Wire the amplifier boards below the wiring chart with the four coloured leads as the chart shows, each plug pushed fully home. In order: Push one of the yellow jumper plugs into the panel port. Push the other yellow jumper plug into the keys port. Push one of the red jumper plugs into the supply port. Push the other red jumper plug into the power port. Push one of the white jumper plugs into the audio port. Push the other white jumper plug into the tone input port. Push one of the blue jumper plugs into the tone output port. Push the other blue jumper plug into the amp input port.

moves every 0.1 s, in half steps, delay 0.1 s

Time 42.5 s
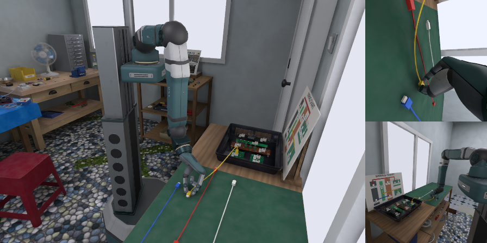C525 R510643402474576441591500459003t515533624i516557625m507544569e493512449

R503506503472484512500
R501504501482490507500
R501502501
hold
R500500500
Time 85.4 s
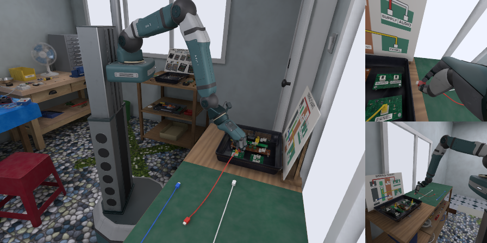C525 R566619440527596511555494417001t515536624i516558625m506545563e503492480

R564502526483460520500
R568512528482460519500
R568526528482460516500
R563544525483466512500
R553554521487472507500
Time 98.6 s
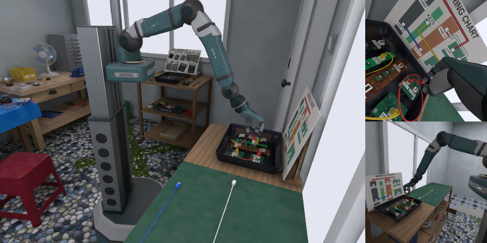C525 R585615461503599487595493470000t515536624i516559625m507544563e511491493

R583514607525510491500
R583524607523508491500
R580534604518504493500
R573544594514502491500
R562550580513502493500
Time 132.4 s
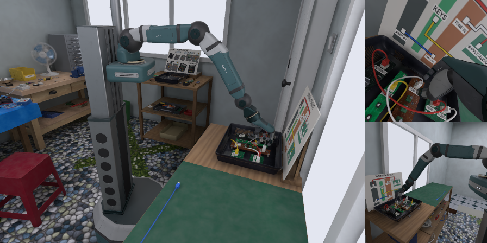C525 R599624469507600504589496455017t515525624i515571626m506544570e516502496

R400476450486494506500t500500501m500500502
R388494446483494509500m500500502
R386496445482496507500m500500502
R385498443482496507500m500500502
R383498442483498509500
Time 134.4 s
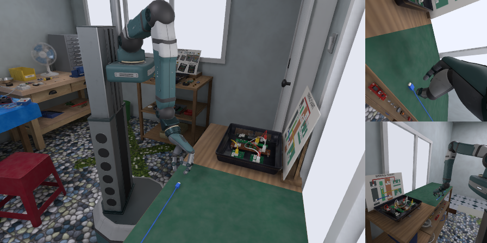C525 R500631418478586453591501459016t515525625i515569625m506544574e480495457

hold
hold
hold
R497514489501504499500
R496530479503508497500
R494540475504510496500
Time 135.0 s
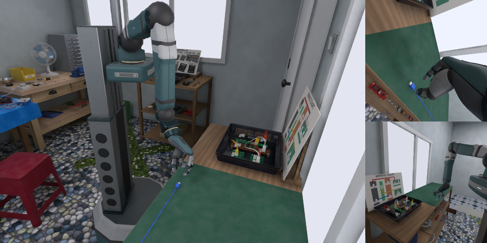C525 R499634416478586455590500456016t515525625i515569625m506544574e480499456

R495544476503508497500
R496536484501504499500
R496526493
R499512499
R500502500500500500500
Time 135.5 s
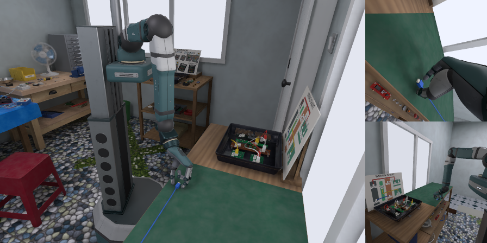C525 R498642412477587457588500452016t515525625i515569625m506544574e479507453

hold
R500500500
Rt500506500i500495500
R499502501
R496504501t500506500i500495500
Rt500505500i500495500
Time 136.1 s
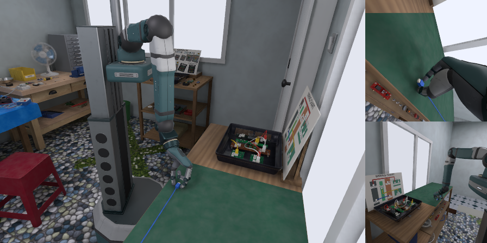C525 R498643412477587457588500452008t515531625i515564625m506544574e479507453

Rt500505500i500495500
Rt501505500i501494500
Rt501506500i501494500
Rt501503499i501497499
Rt500504498i500496498m500500498
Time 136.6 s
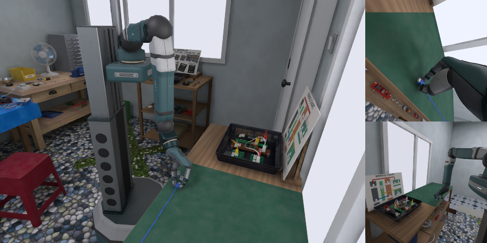C525 R498643412477587457588500452002t515535625i516560626m506544574e479507453

R500502500503504497500m500500497
R501500496511514491500m500500497
R504500493520524486500m500500497
R504500490525532483500
R506500489528538480500
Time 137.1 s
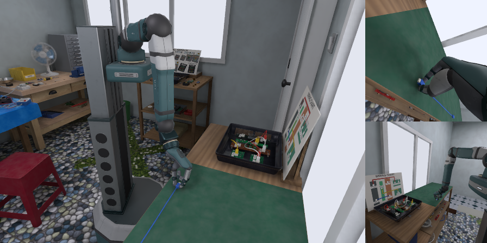C525 R498643412480594473579499438002t514534624i516559625m506544570e478505453

R504500487525540477500
R503500489521540476500
R501500487518542476500
R501500487517542474500t502504499i500498500
R500502489514542474500
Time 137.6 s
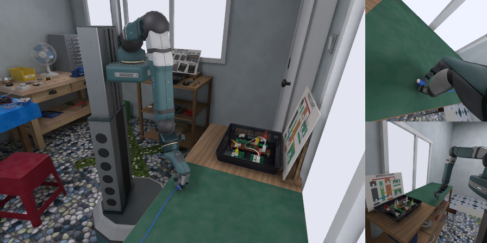C525 R500643409496600498549500413002t514534624i516559625m506544570e475504452

R498502490512542473500
R497502492511542472500
R496502490508542472500
R494502492504540470500
R493502493501540467500
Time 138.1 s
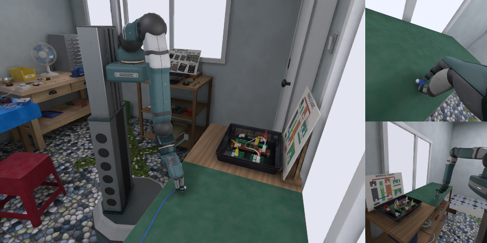C525 R500643407524597503511500401002t515534624i516559626m506544570e473506451

R494504494500538466500
R494506494498538465500
R491506497497536463500
R491506497492532462500
R493508499488530461500
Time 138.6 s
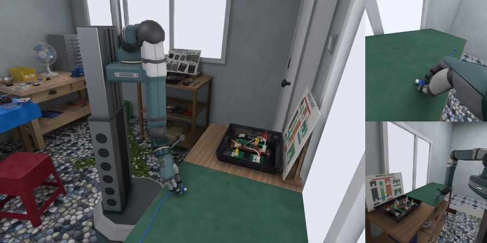C525 R500643405554583488477501403002t515535624i516559626m506544570e472513449

R494508500487528459500
R493508501487522462500
R494508500487518468500
R497506500491510480500
hold
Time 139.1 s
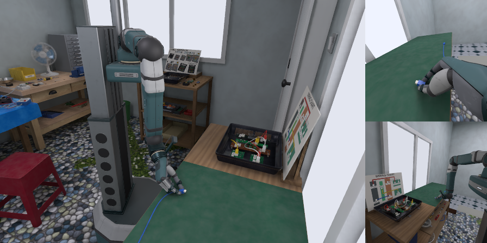C525 R499643405573561468459501409002t516535624i516559626m506544570e471525448

hold
R501476499501496507500t500505499i501496499
R506448503504490516500t500510497i501491497m500500499
R529430522506480523500t501513496i502487495m500500497
R556426546506470528500t501511497i502489496
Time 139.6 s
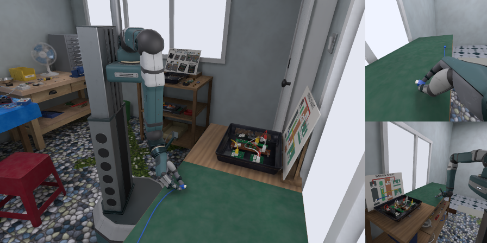C525 R500636405569567472463500407001t515535624i516559626m506544569e471518448

R574432561506462531500t501510497i502491496m500500497
R584440571505458530500t501511496i502490496m500500497
R587450574502456527500t501513496i502488496m500500497
R589462575500456525500t501514495i502486495
R587478574497454525500m500501498
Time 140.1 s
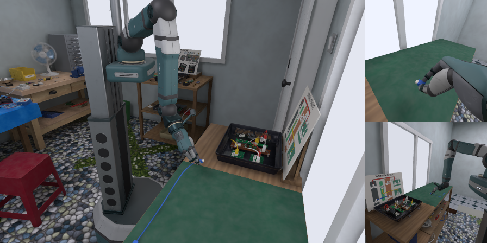C525 R521620426552585499503497400000t515536624i516559625m507544564e485490462

R586490573493454524500
R586496573493454521500t502513496
R584498574493454521500
R583498573490454521500
R583498573490454518500
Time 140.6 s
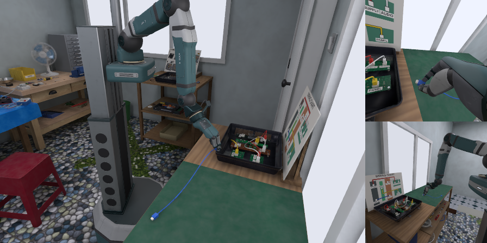C525 R540619443533594510541495409001t515536624i516559625m507545563e494486473

R583502575489454517500
R584506577489454517500
R587520582489454514500
R589534584487456510500
R580544575487462507500
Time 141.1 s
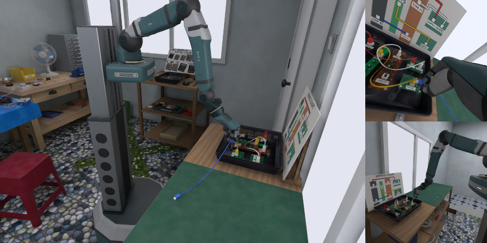C525 R564623466512599508579495439001t515536624i516559625m507545563e508489490

R564548560490470504500
R537546534494484503500
R514540514
R506530506t501512496i502488496
R503520506500500500500t501507498i501493498
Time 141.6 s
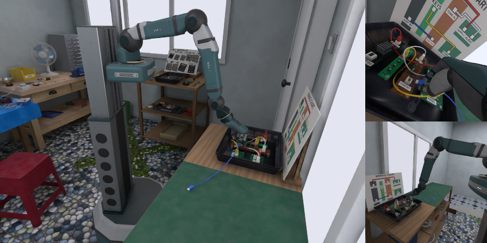C525 R573635474508600505587495451001t515536624i516559625m507545563e515501494

R504510510500498500500t500506498i500494498
R506502511499498499500m500500501
R507492515499496499500
R509484520500496500500
R510486521500496500500t502507498i501493498
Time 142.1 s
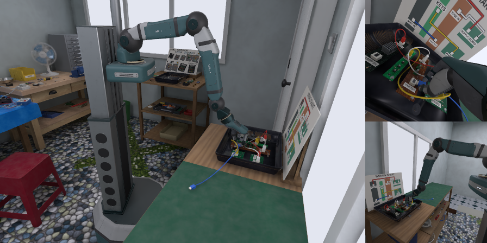C525 R574635477508600504588495454001t514536624i516559625m507545563e515501495

R512490520500496500500t502506498
R507488513
R503484506
R497486500
R493490496500502500500
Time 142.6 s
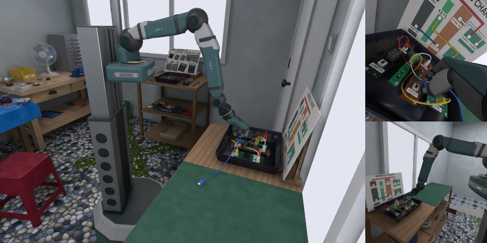C525 R575631480508600505589495455002t515535624i516559625m507545564e515497498

hold
hold
hold
R501504507499496501500t501505499i501494498m500499501
R503508514497494500500i501495499m500499502
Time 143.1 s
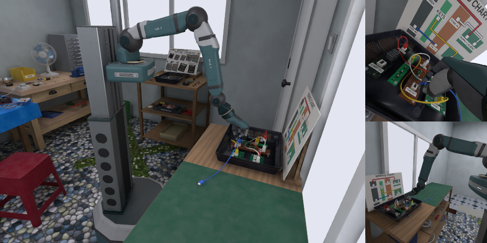C525 R575630480508600505590495456002t515535624i516559625m507545564e515497498

R503510511t500504499
R503510503i500496499m500500502
R503506500t500504499m500500502
R503506503
R503506506500498500500
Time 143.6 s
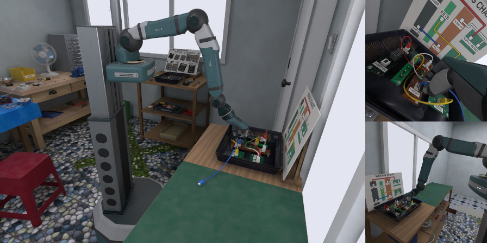C525 R576632482508600504590494457001t515535624i516559625m507544567e516499499

R501504507t501505499i501495498
Ri501494498
Rt501507498i501493498m500500499
Rm500500498
Rt501508498i501492498m500500497
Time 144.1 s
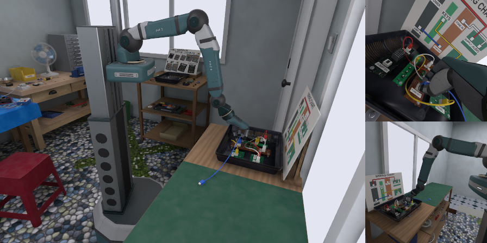C525 R576633483508600504591494458001t515535624i516559625m507544566e516499499

Rt501511497i502489497
R499508499t503522491i504478490m499500500
R497514500t505534483i507467482
R496516499t505536481i506465480m500501500
R497512500t505529484i504469481m500501499
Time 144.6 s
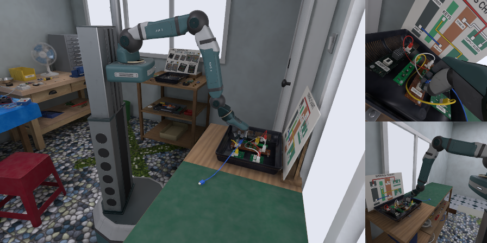C525 R576634483509600504591494458000t514547620i518556625m506544565e517500499

R496512499t506524487m500501498
R494516497i506467480
R494516497500500503500
R496518496
R494518494
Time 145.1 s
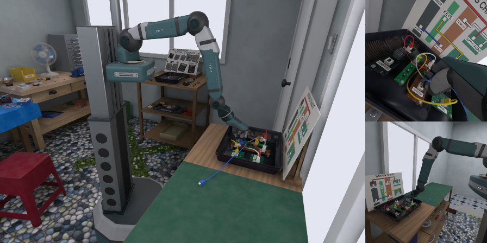C525 R576634483509600504591494458000t513548619i517557625m506545563e517501499

R493520496
R494520494
hold
hold
R501502499500500500500
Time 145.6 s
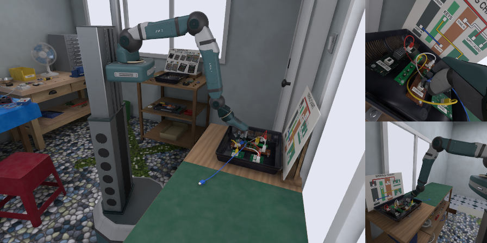C525 R576635483509600503591493458000t513548619i517557625m506545563e517501499

R499504496501500501500t505517492i504471485
R494506492t504511496i503477489
R493504493t504507498i502481492
R494500494t503504499i501484493
R496500496t503503499i500486494
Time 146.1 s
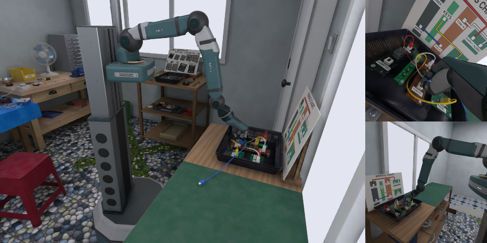C525 R576634483509600504591494458000t513547620i517558626m506545563e517501499

R494500494500502500500t503502500i501488495
R493494496500502494500t502502500
R493488496497504486500i502490496
R493490496495506476500t501502500i501493498
R489498497495508470500t500501499i501495498
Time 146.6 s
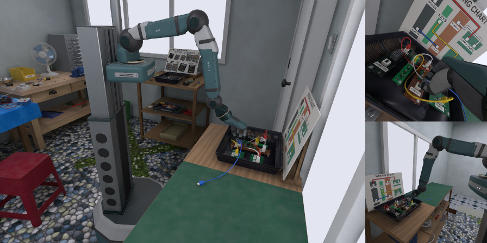C525 R574632482519598502588484456000t516542623i516557625m506545563e516500498

R486502497495508468500t500503499i501494498
R489502497495508465500t500504498
R489504497495508465500t500505498
R489504497497506469500
R491502497497504480500
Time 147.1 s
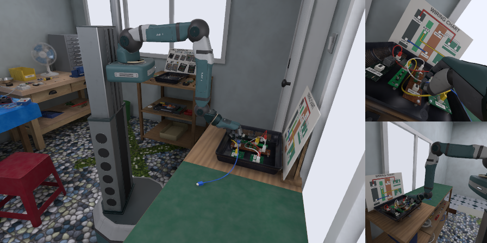C525 R572632481547588496576457451000t516542622i516557625m506545563e517510496

Rt500503499i501495498
Rt500501500i501496499
Rt500499501i500499500m500499501
Rm500499503
R503500500500498506500t500499500i500497499
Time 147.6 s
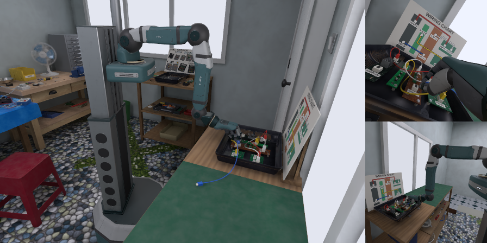C525 R572632481550586495574454451000t515540623i517557625m506545563e518512496

R504500501500498511500m500500503
R504498501502498513500t500501500
R503498500502498513500m500500502
R503498500500498514500
R504498501500496514500i500498500
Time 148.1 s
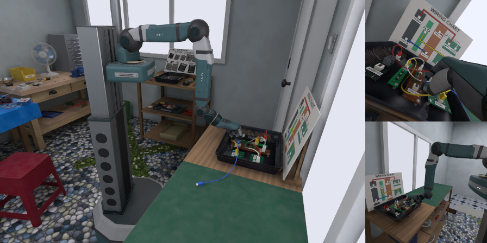C525 R573632481541591497579462452000t515539624i516556625m506544567e517508497

R504500501500496514500
R506498500502498513500t500502499
R506498500502498513500t500503499i500497499
R503500500500496514500
R503498500500496514500t500502500
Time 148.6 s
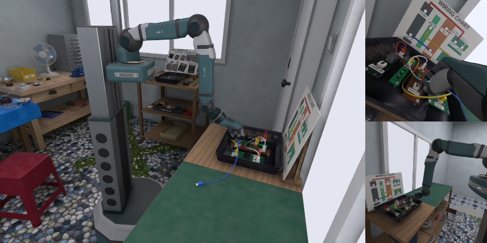C525 R573632481528596499585474455000t515540623i516556625m506544568e517503497

R504498501502496513500
R504500501502496513500
R506500500502496513500
R506498500502496513500
R503498500502498513500
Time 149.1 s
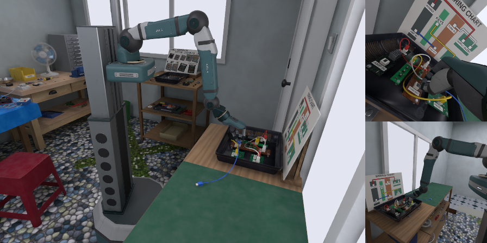C525 R574632481516599500589485458000t515540624i516556625m506544568e516500498

R500500500501498507500
hold
hold
R497500486503506500500t500504499i501496499
R495502473504510501500i501495499m500500499
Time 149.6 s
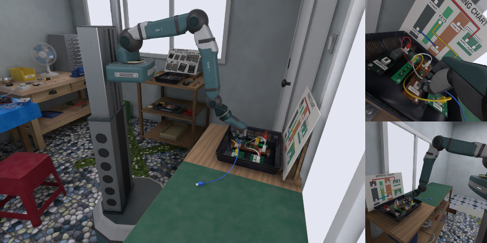C525 R574632480513599502589489457000t515540624i516556625m506544568e516499498

R496510482
R500518497t500504499i501494498m500500498
R504514507500498500500
R506506511t500505498
R506500511500498500500
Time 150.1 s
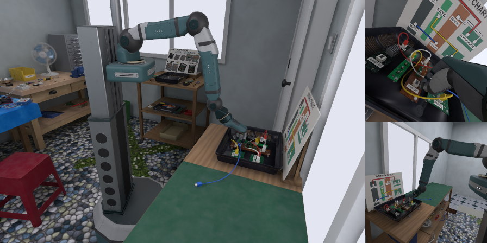C525 R574635479513599503589490455000t516541624i517556626m506544566e516502497

R506500511500498500500
R506500511500498500500
R503500511500498500500i500494498m500500499
R501494507t500500502i500498501m500499509
Ri500498501
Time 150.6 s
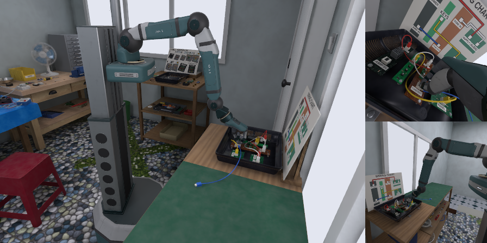C525 R575634482513599503590490457000t515542624i516554626m506544567e517501499

Rt500500501m500500507
Rt500506498i501493498m500501501
R500490494501500507500t501503498i501496498
R498478487504502516500t500495500i499504500
R496478479506504514500t500488500i498513500m500500501
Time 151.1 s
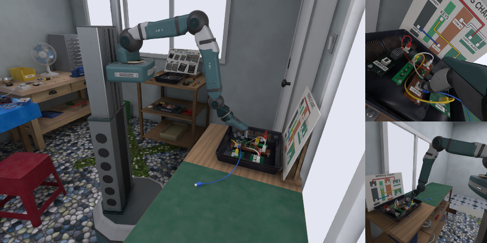C525 R575632481507600505590495456000t515540624i517553626m506544573e516498498

R490486470502504510500t500487500i499513500
R487492468500504506500
R488496469
R491498480499502501500
R496500490
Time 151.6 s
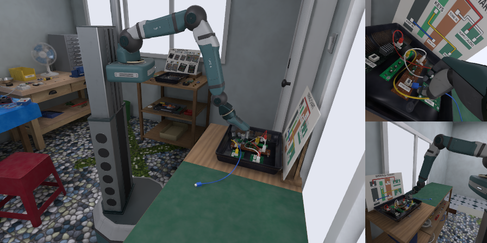C525 R572630474503600505589500453012t515528624i516566626m506544575e514496495

hold
hold
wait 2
R503508506494492503500t500501500i500499500
R504518510490482504500
R506524511490482504500
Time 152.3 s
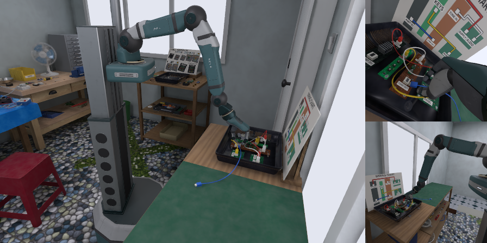C525 R572631474501600502590500457012t515528624i516565626m506544574e514497495

R504524510492484503500
R504520507494490503500
R503516506
hold
R500502500
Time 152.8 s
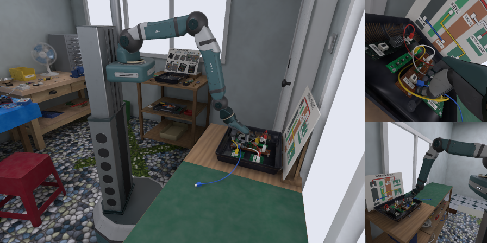C525 R573637476498600497594501466011t515528624i516565626m506544574e516502496

hold
hold
R499504501t500505500i500495500
R497506503
Rt500505500i500494500
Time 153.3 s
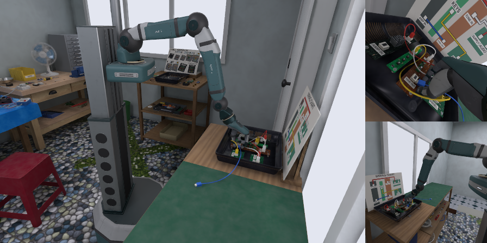C525 R573637476499600497594500466006t515532624i516562626m506544574e516502496

Rt500505500i501494500
Ri501494500
Rt500502499i500496499
Rt501506498i501492497m500500498
Rt501511496i502489495m500500497
